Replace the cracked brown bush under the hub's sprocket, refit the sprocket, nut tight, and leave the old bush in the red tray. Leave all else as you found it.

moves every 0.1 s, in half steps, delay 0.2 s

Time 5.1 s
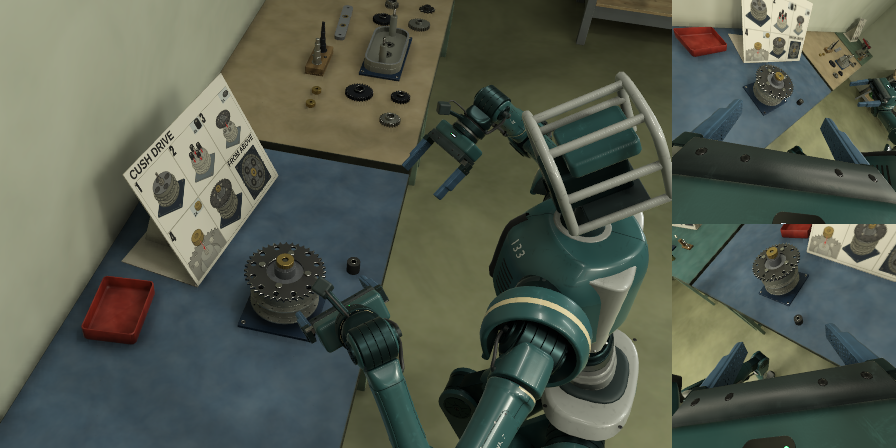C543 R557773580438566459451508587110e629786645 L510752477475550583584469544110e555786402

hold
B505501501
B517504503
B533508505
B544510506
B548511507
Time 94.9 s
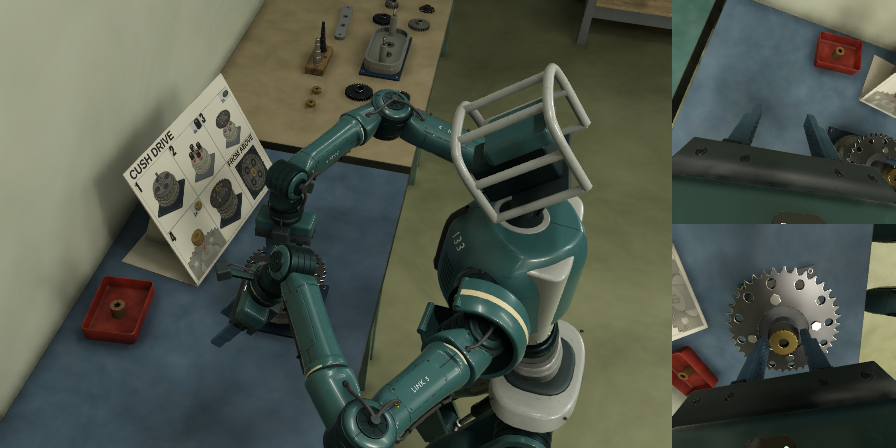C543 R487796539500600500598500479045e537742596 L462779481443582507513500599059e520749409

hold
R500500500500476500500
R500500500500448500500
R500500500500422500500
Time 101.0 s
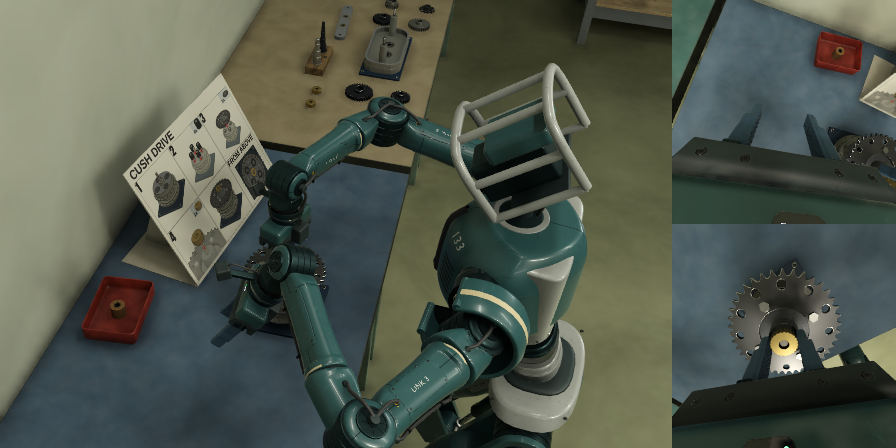C543 R487797540500600501562499578035e536746597 L462779481443582507513500599059e520749409

R502502500498608500500
R502502500498602500500
R502502500500564500500
R502500500500522500510
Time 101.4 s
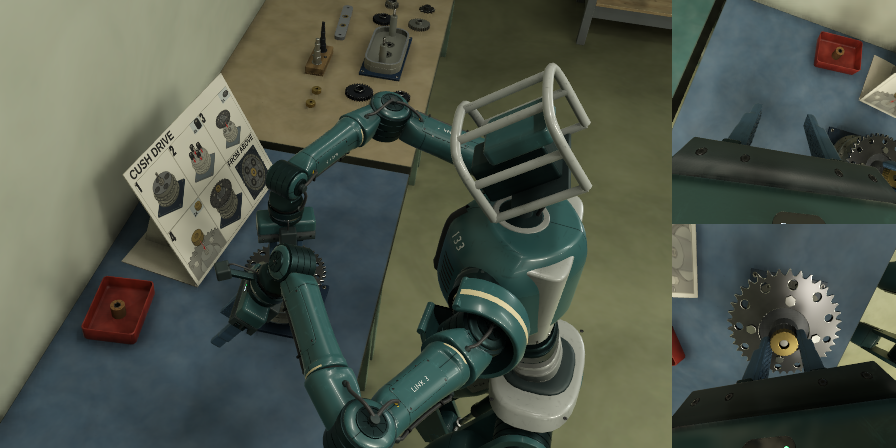C543 R487797540500600500600500507035e537743597 L462779482443582507513500599059e520749409

R502500500500504500509
hold
hold
hold
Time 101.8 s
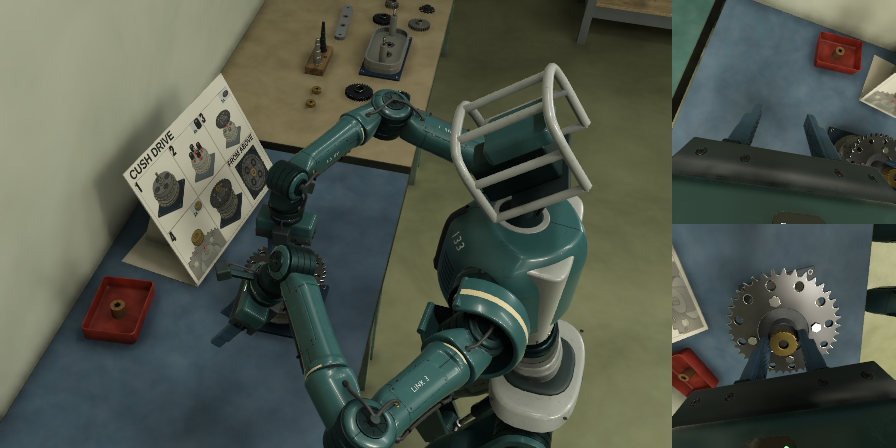C543 R488797540500600500598500478044e537742597 L462779482443582507513500599059e520749409

hold
R500500500500474500500
R500500500500444500500
R500500500500418500500
R500500500500402500500
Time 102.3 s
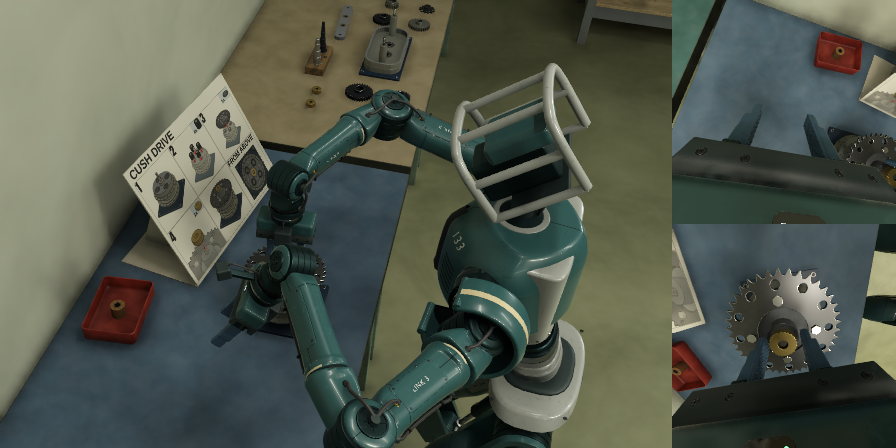C543 R488797540500600500600500492044e537742597 L462779481443582507513500599059e520749409

R500502500500392500500
R500502500500392500500
R500500500500390500500
R498500500500392502500
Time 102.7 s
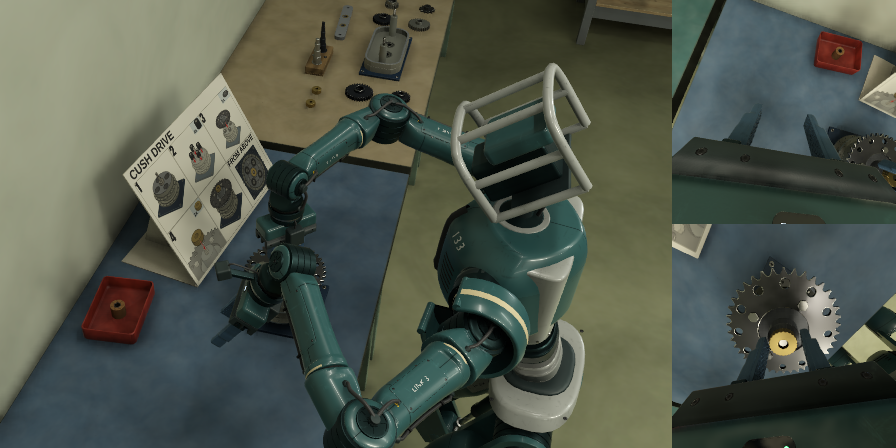C543 R488797540500600500578500562044e536745597 L462779482443582507513500599059e520749409

R500500498500390502500
R500500500500390500500
R500500500500390500500
R500500500500390502500
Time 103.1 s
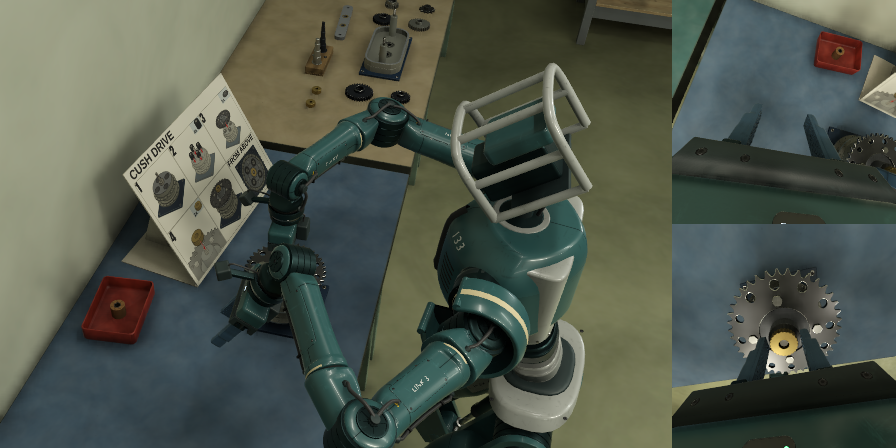C543 R488797540500600500508500600044e536747597 L462779482443582507513500599059e520749409

R500500500500392502500
R500500500500392500500
R500500500502392500500
R500500500500390502500
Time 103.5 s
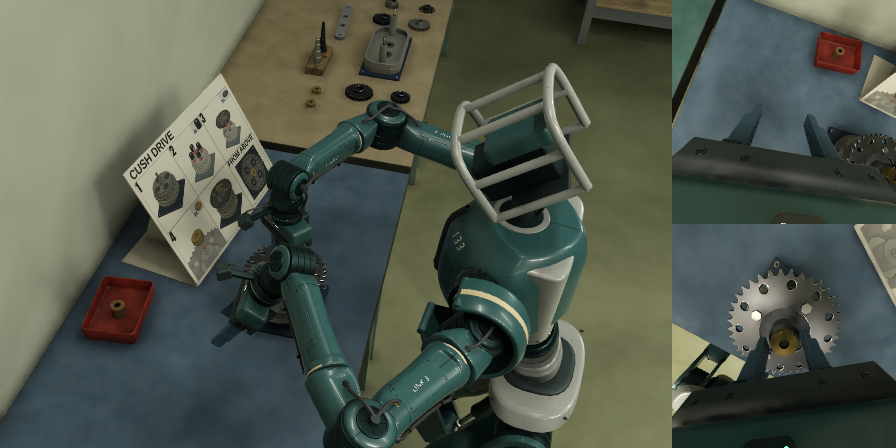C543 R488797540500600500432500573044e535749597 L462779482443582507513500599059e520749409

R500500500500392502500
R498500500500392500500
R500500498500390500500
R500500500500390500500
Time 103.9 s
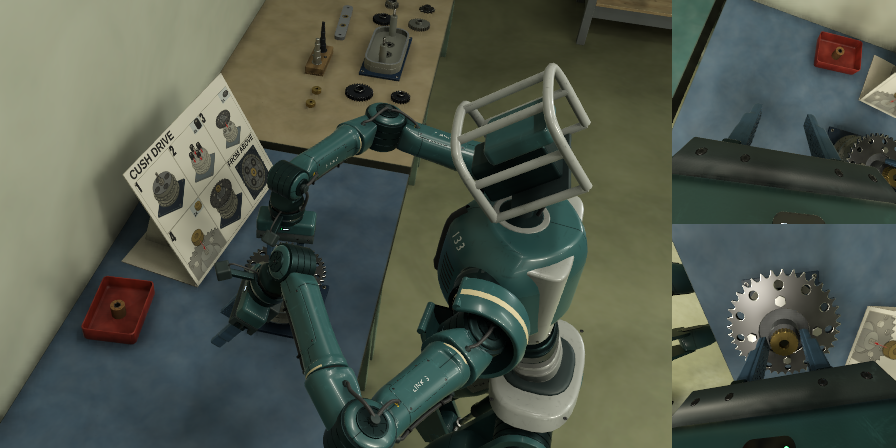C543 R488797540499600500400499499044e535751598 L462779482443582507513500599059e520749409

R500500502502390502500
R500500500500392502500
R500500500500392500500
R500500500502394500500
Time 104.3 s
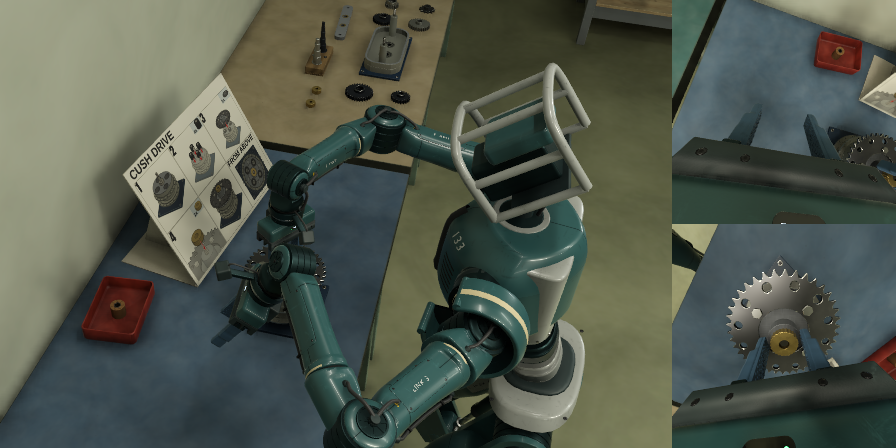C543 R488797540499600500433500425044e535752598 L462779482443582507513500599059e520749409

R500500500500410500500
R500500500500434500500
R500500500500464500500
R500500498500488500500
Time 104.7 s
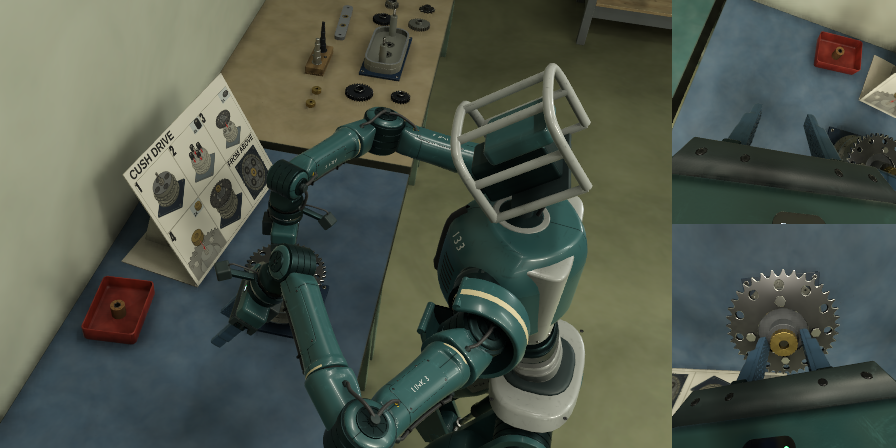C543 R488797540500600499499499400044e535753598 L462779481443582507513500599059e520749409

hold
R500500500500500500460
R500500500500500500460
R500500500500500500460
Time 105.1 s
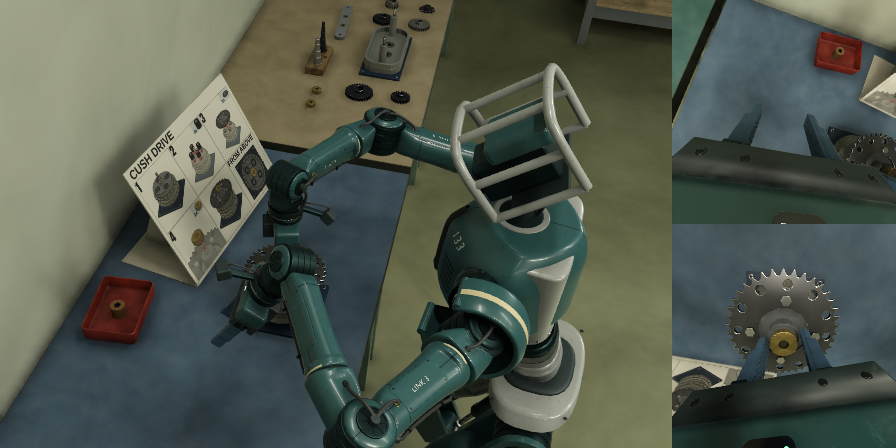C543 R488797539500600499510499400044e535753597 L462779481443582507513500599059e520749409

R500500500500500500465
hold
hold
R500500500500538500500
R500500500500576500500
